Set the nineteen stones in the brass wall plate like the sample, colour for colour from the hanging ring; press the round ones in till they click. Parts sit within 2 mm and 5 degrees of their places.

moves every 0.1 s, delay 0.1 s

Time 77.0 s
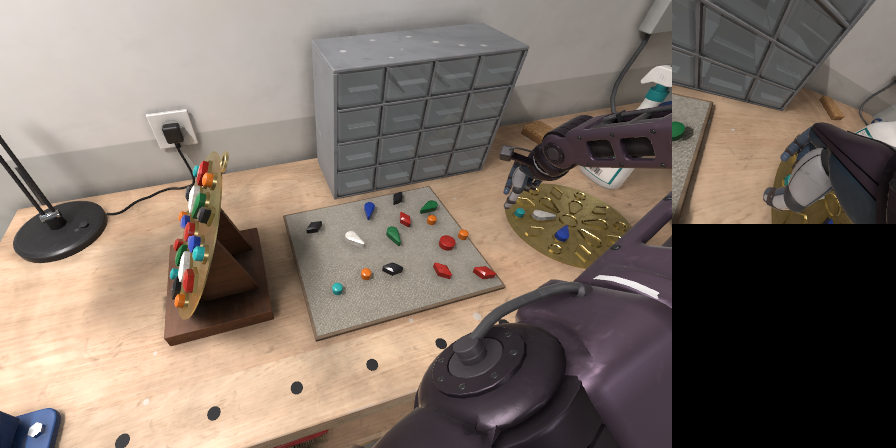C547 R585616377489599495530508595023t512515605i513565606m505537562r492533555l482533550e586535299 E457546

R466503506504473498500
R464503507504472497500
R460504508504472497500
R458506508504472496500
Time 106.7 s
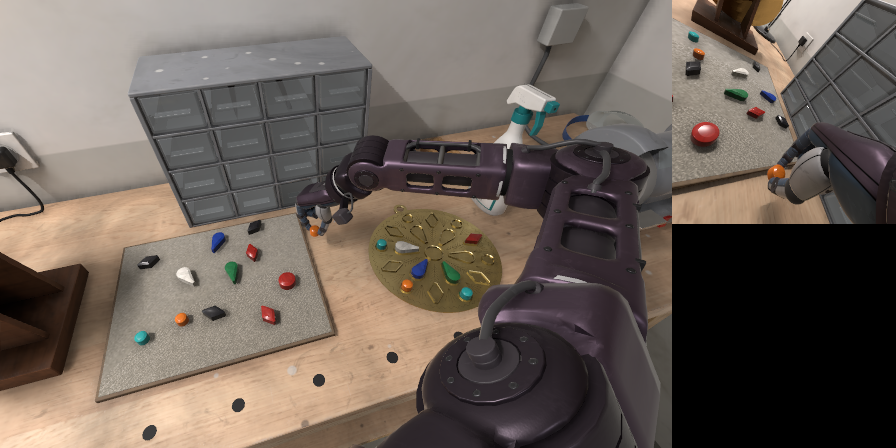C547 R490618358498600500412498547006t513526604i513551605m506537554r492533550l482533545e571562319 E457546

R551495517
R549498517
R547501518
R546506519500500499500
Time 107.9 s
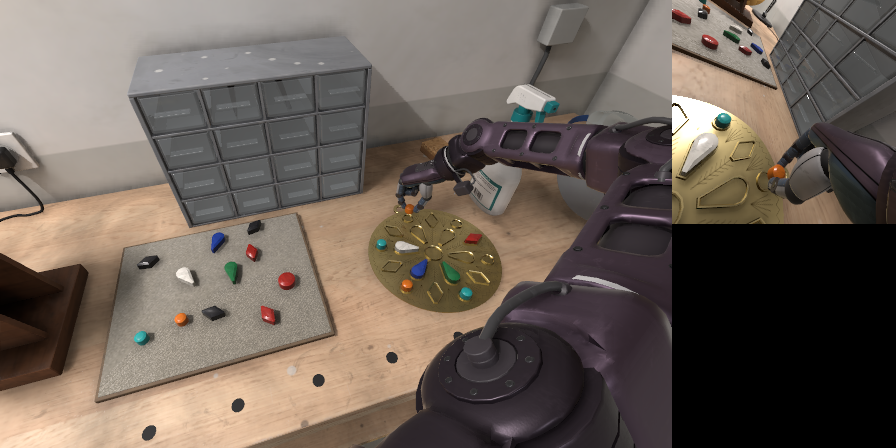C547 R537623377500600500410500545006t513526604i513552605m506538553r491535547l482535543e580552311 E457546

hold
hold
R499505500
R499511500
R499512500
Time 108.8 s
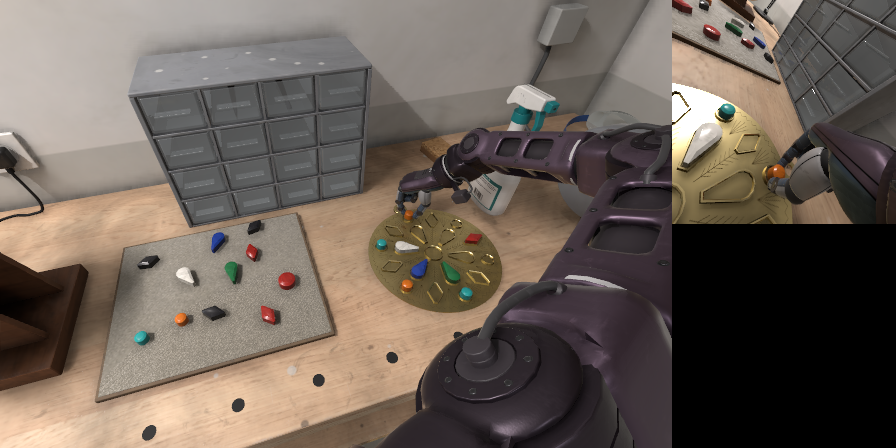C547 R537628377500600500410500545006t513526604i513552605m506538553r491535547l482535543e579554313 E457546

hold
hold
Rt501508498i501493498
R500498499t500499500i500499500
Rt500498500i500502500
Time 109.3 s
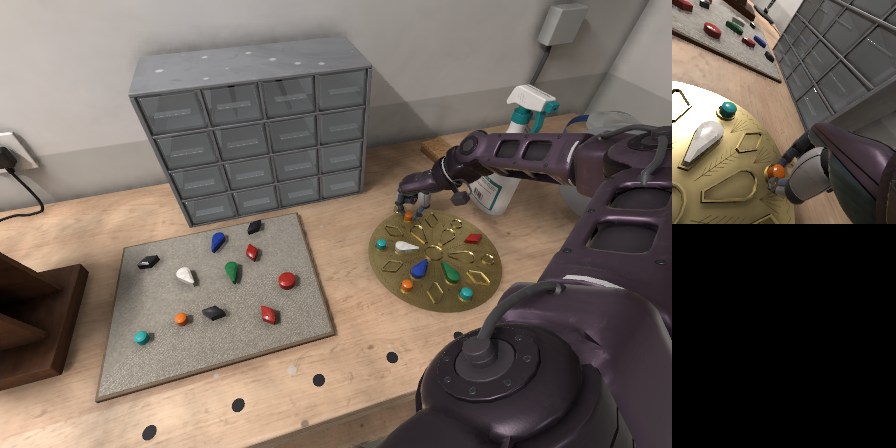C547 R537629377500600500410500545007t513526604i513552605m506538553r491535547l482535543e579555313 E457546

R499497499t500496500i500504500
R499491500t500491500i500509500m500500502r500500501l500500501
R496483498t500492500i500509500m500497504r500498503l501498502
R483478491499497500500t500495500i500506500m500498506r500499505l500498504
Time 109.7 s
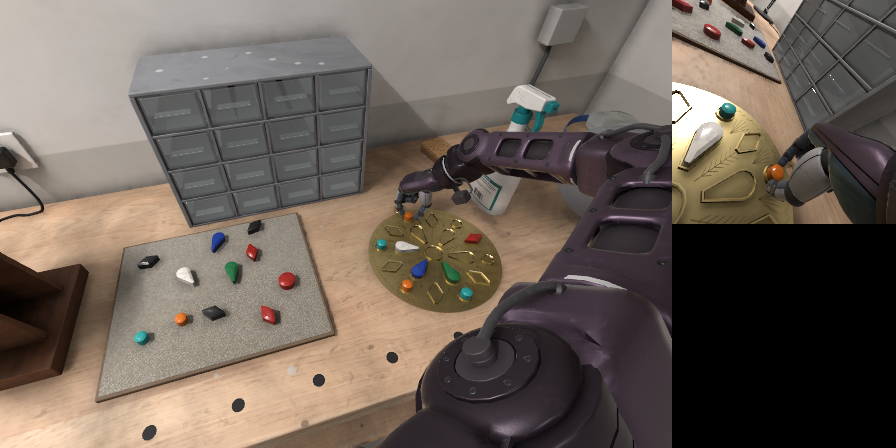C547 R538627377500600500411500545013t513521605i513557605m506538553r491535547l482535543e579554312 E457546

R466479482498495501500m500499506r500499503l500499503
R452484476497494501500m500500505r500500502l500500502
R444489473497495502500m500501504r500500502l500500504
R441492472496495502500
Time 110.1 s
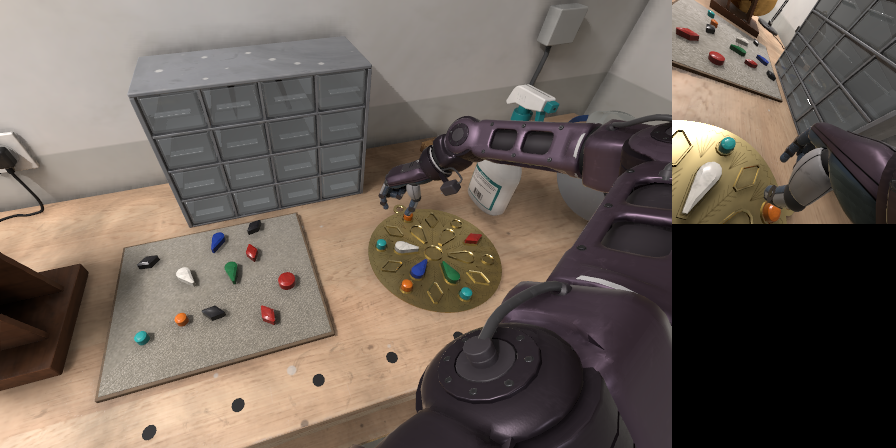C547 R527620371500600498408500540020t513516605i513563605m506536560r492534551l482533546e580552312 E457546

R440493471496496502500l501499502
R441494471496496502500r500500502l501500501
R441494471497497502500
R440494470497497501500r500500502
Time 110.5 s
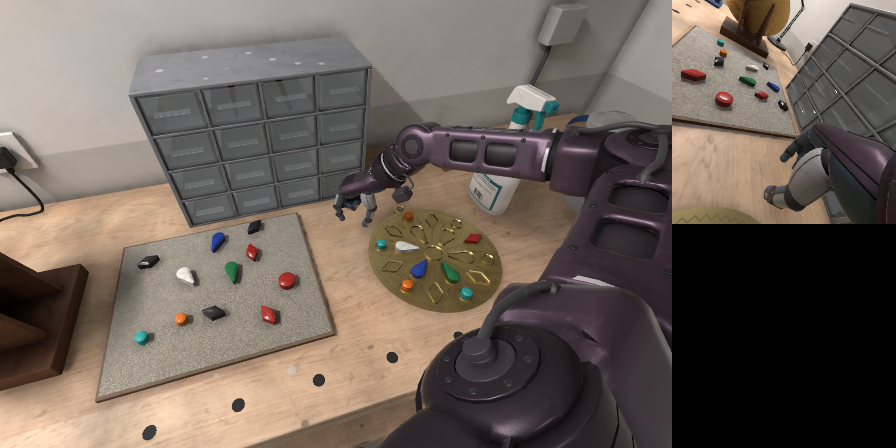C547 R504617360498600493406500534021t513516605i513563605m506537562r492534554l482533549e576556316 E457546

R439495469498497501500
R440496468e469522519
R441497468e465520519
R442499466
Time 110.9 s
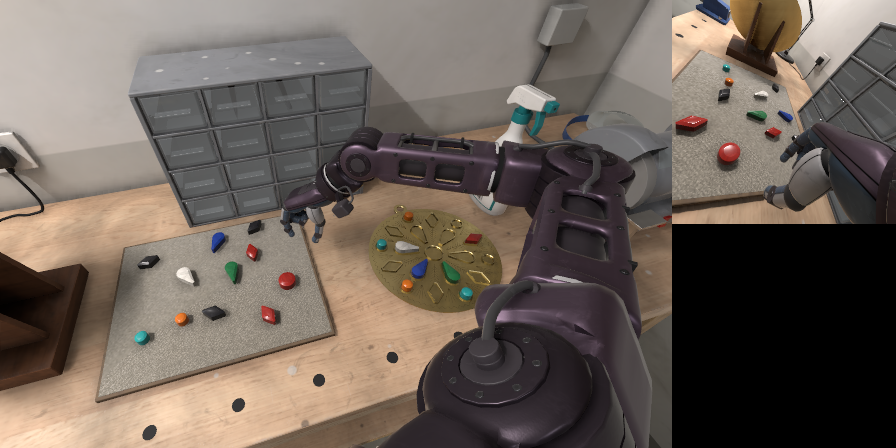C547 R480615348497599490405500531021t513516605i513563605m506537562r492534555l482533550e565566323 E457546

R442501464501501500500
R443502463503503499500
R443504460503505499500
R442506458504506499500
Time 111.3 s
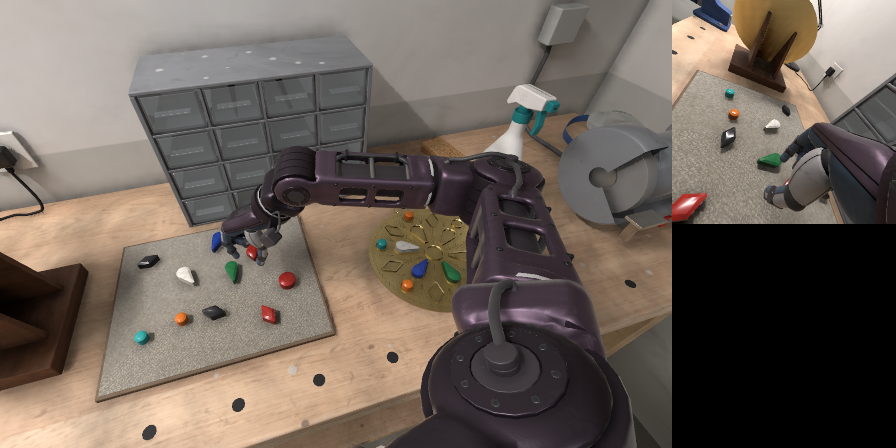C547 R457615335497600492405500532021t513516605i513563605m506537562r492534555l482533550e547575330 E457546

R443507458504508499500e432518502
R444509456504510498500e428504501
R448509459504511498500e430490499
R457509466503511499500e439487495
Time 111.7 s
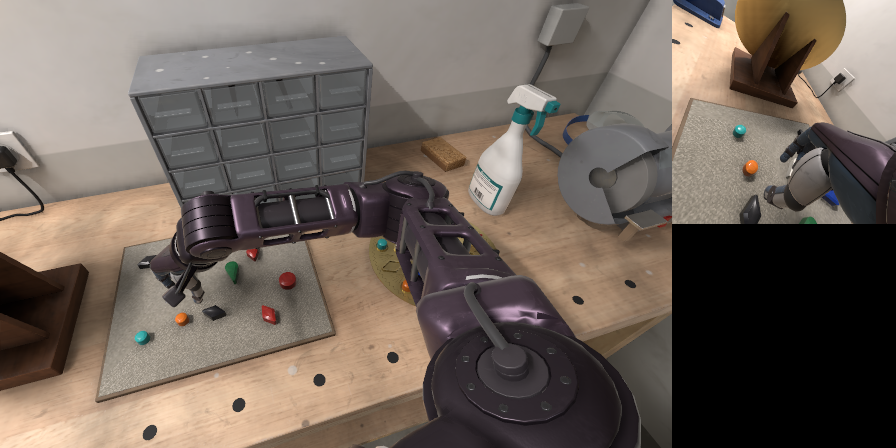C547 R435618318499600497409501542021t513516605i513563605m506537562r492534555l482533550e521582331 E457546

R467508474502510500500e452486493
R481506484501508500500e470489495
R491504491501506500500e483492497
R497502496
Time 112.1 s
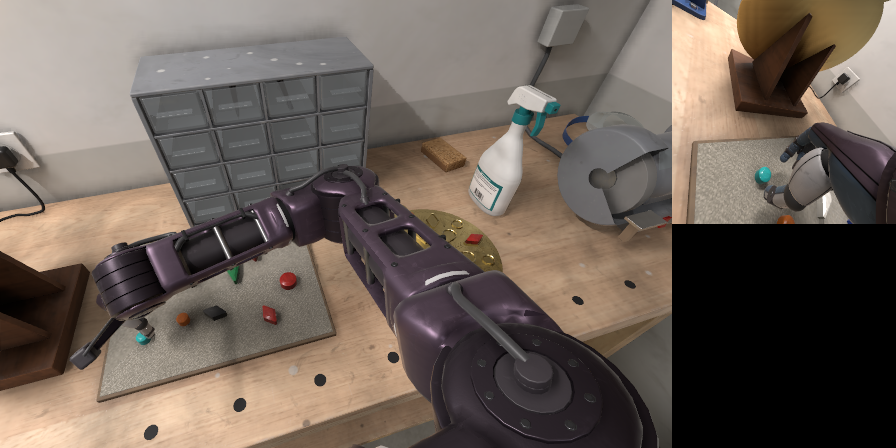C547 R421622308500600500416500554021t513516605i513563605m506537562r492534555l482533550e501577329 E457546

R499500498
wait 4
R500500498
hold
hold
hold
R500505499t500505500i500495500e501499501
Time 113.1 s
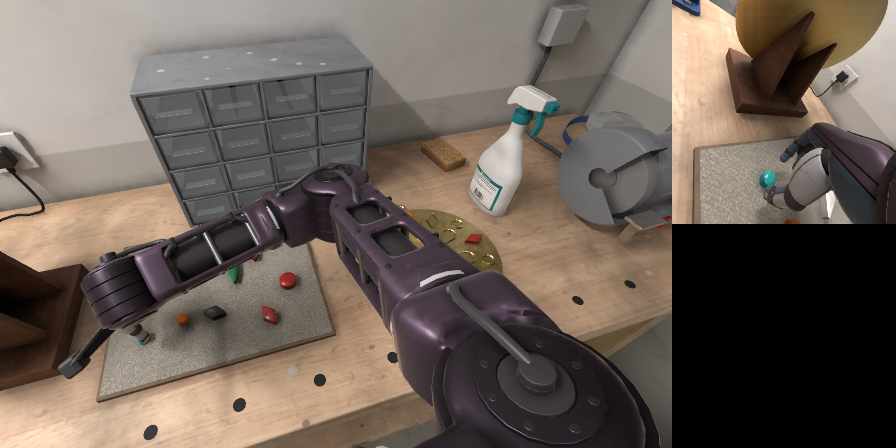C547 R420622307500600500417500556021t513516605i513563605m506537562r492534555l482533550e499577329 E457546

R500510499e501500501
R500513499t500505500i500494500e501499501
R500511499t500505500i500494500e500500500
R500507499t500504500i500494500e501498501
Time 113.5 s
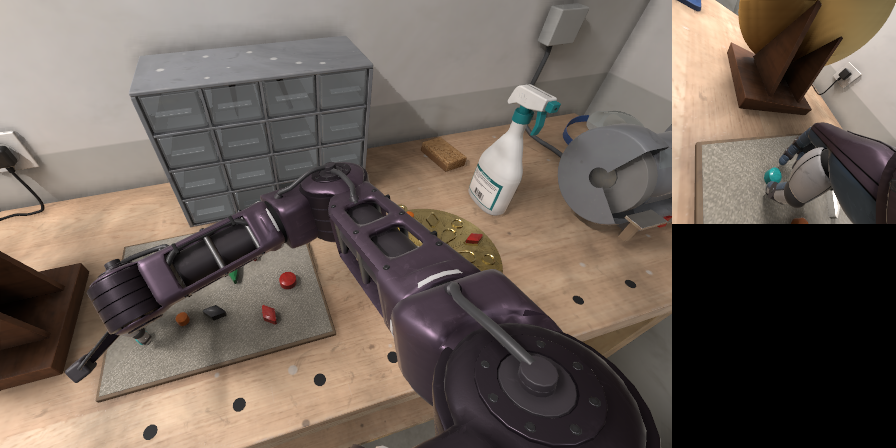C547 R420626307500600500417500556013t513521605i513557606m506537562r492534555l482533550e499576329 E457546

Rt500504500i500494500
Rt500504500i501494500
Rt500502499i501496499
Rt500508498i501491497m500500499r500500499l500500499
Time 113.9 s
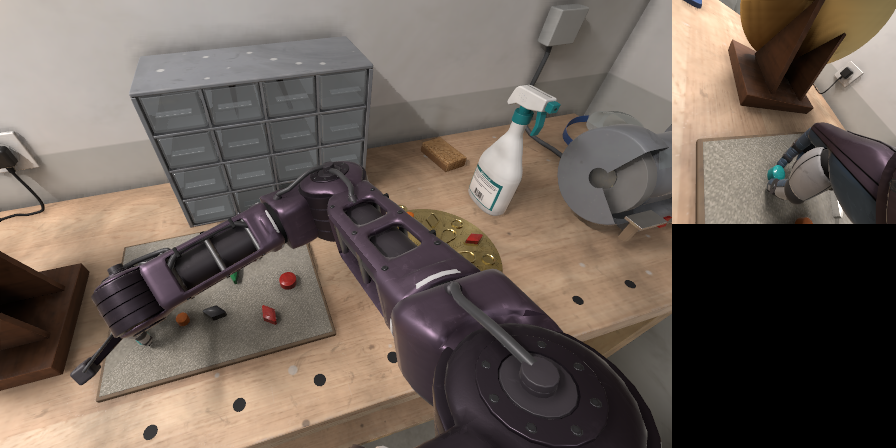C547 R420627308500600500417500556008t513524605i513553606m506537562r492534555l482533550e498576329 E457546

Rt501514496i502486495m500500497r500500497l500500498
Rt501516495i502486495
Rt502517495i503485495m500500497l501500498
Rm500500497r500500498l501500498
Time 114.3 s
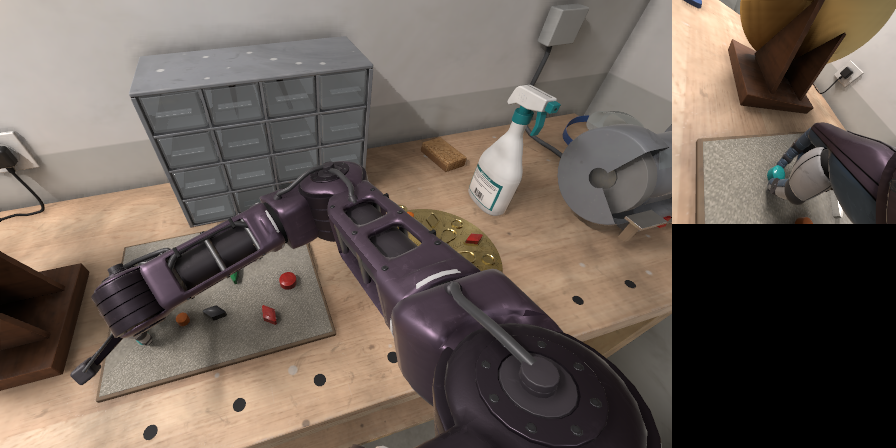C547 R420627308500600500417500556006t513525604i513551605m506537560r492534553l482533548e498576329 E457546

R500495499r500500498
R500487499m500500497r500500498l500500498e498485503
R508481505500499500500e506470509
R522480515m500500498r500500498l500500498e523466514
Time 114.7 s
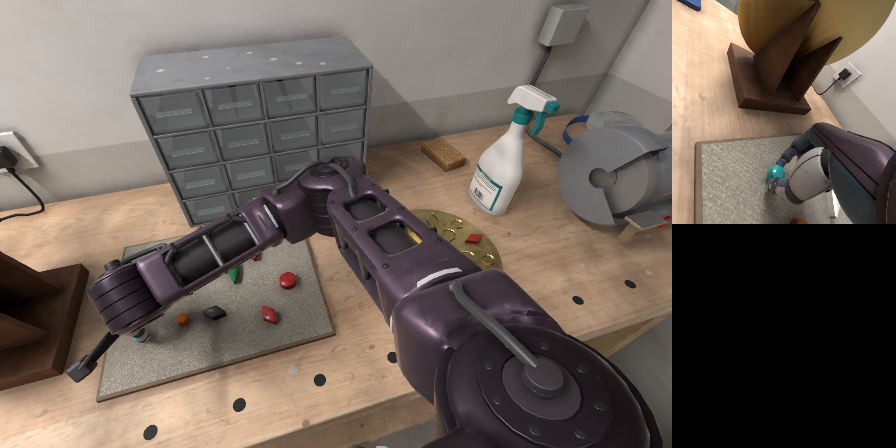C547 R421624308500600500417500556006t513526604i515551606m506537556r492534551l483533546e498574329 E457546

R537482526499499500500m500500498r500500498e543473516
R548485532498501500500e559484514
R554488535498503500500e565488509
R556490535498505500500t503515495m500501498r500501499l500501499e567490503
